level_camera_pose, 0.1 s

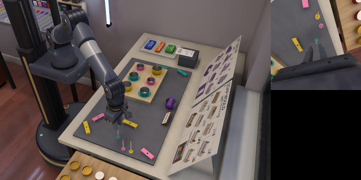R -80 866 721, 1 100 0, -54 0 -84, 23. Base. Camera 971, 0 67 74, 100 0 0
R480716430501600500446500416023 B500500500

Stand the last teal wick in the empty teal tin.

hold
